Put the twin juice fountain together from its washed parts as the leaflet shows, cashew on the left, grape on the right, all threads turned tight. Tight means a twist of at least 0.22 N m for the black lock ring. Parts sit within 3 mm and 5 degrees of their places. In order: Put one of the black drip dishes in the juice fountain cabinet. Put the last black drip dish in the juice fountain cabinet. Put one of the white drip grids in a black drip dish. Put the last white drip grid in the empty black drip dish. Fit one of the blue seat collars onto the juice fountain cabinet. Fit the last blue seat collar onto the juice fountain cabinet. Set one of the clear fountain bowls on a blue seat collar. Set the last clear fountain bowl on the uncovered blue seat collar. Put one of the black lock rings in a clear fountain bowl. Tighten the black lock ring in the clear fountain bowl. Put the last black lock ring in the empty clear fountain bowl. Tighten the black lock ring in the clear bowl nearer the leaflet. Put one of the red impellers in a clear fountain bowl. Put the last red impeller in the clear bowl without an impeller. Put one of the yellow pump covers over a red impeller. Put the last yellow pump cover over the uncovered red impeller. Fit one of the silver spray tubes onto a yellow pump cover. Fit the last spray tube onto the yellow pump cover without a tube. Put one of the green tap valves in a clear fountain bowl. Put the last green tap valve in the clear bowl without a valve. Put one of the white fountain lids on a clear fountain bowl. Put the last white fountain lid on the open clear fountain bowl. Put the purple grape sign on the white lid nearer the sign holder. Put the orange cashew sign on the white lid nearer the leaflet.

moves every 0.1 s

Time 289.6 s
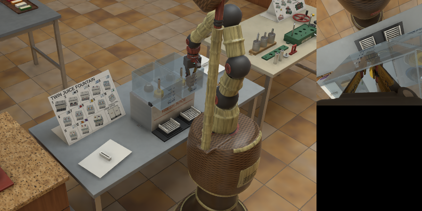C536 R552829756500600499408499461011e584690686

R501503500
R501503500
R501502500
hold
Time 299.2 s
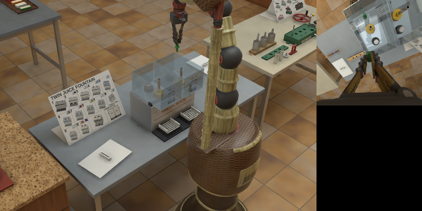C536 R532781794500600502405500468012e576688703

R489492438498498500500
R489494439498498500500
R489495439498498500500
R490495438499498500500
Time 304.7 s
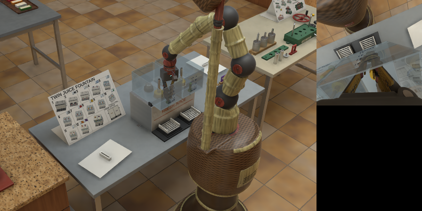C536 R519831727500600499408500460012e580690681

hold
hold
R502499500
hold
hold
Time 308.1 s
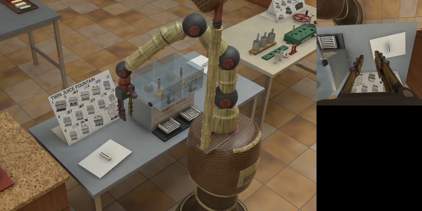C536 R461833682501600500427501432038e543698677

R464539470499494502500
R463539471499494502500
R464540471499494501500
R466542472500494501500
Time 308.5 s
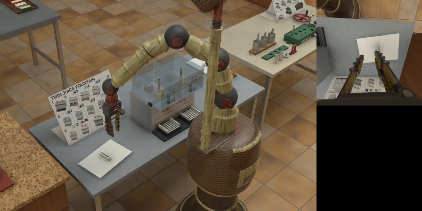C536 R445850670501600500433501426038e524711672

R469544475500494502500
R477543481499495502500
R486539488499497502500
R494530494
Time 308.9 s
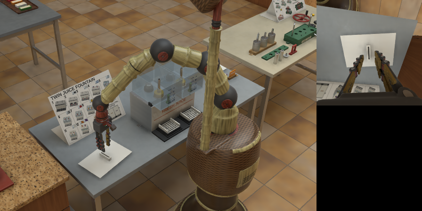C536 R434868662501600500439501421038e510725668

R499520498
R501510500
hold
R502499500
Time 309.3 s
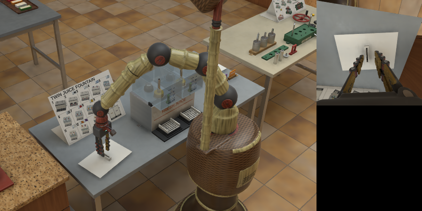C536 R433874661499600500439500421038e507728667

hold
hold
hold
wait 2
R502504504
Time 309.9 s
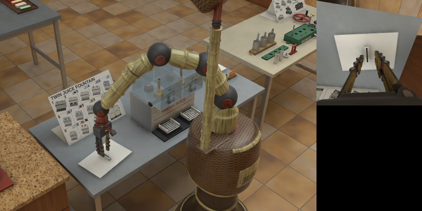C536 R434874661499600500439499421038e507728667

R502511507
R502519506500500499500
R501521504
R501518502
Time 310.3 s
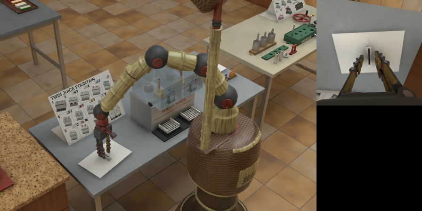C536 R434882664501600500439500421038e504733668

R502511500
R502504499
hold
R501498500
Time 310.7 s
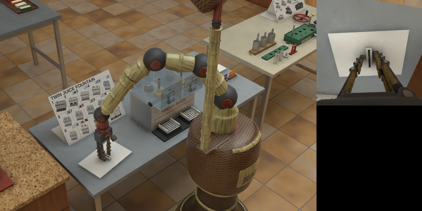C536 R434885664500600500439500421038e503736668

R501498500500500501472
hold
hold
hold
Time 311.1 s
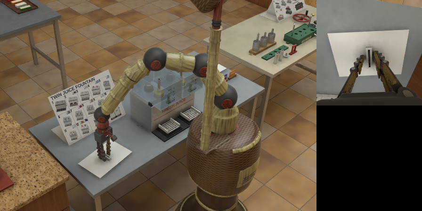C536 R434885664500600500439500421032e503735668

hold
hold
hold
hold
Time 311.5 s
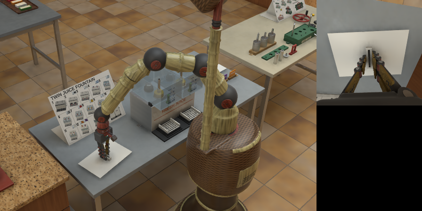C536 R434885664500600500439500421018e503735668

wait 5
R501497500
hold
hold
R501488500
R501477501
R502464503500502500500
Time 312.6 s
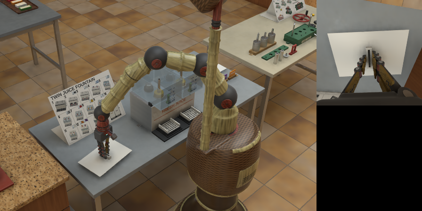C536 R434881664499600500439500421018e505732669

R504456505500506500500
R507455509500511499500
R510459514500515499500
R511464517500517499500
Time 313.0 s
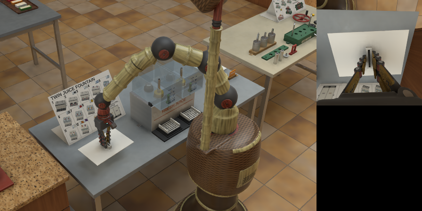C536 R436864668500600500428500431018e513721671

R511465518500519500500
R512466518500520500500
R513467519500520499500
R513468518500520499500
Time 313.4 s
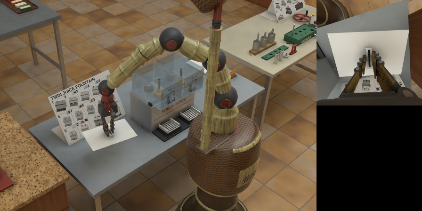C536 R441850675499600500411499455018e522712675

R513468519500521499500
R512467519500520500500
R512467519500520500500
R513468518501520499500
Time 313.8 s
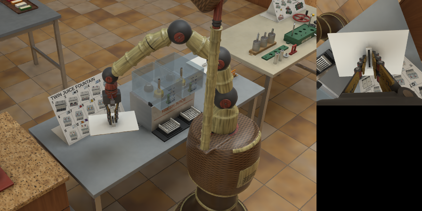C536 R446837684499600499401499484018e531705678

R513468518501520499500
R513468519500520499500
R512467519500521500500
R512467519500521500500
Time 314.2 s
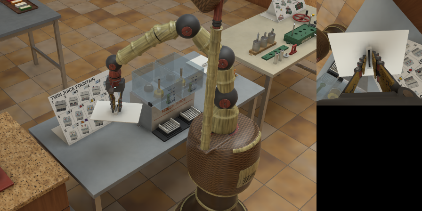C536 R451824692500600499401500515018e540699681

R513468518500520500500
R513468518500520500500
R513468518500520499500
R512467519500520499500
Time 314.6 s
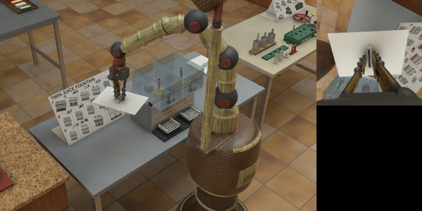C536 R456811700500600499410500544018e549694682

R512468519501520499500
R512469518501519500500
R511472516500517500500
R509478512500513500500
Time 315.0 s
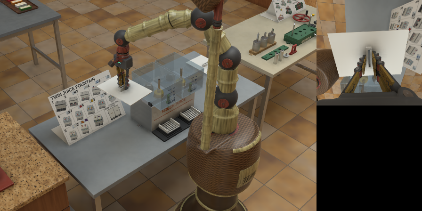C536 R460798707500600499426500567018e556691683

R506485508500509500500
R503492504
hold
R502498500501500500500
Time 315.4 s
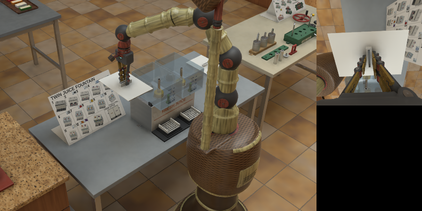C536 R461795710500600499432500573018e557690683

hold
R502498499500500500500
B500499500
B500493500
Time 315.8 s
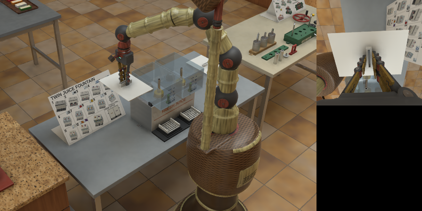C536 R461795709500600500432500573018e557690683

B500482500
B500469500
B500458500
B499448500
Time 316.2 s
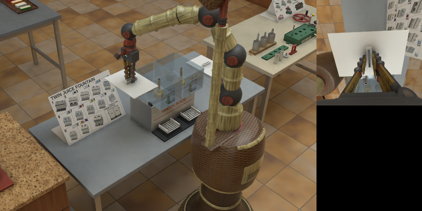C536 R471795718500600500432500573018e567690691

B499441500
R501498499 B500437500
B500436500
B499437500
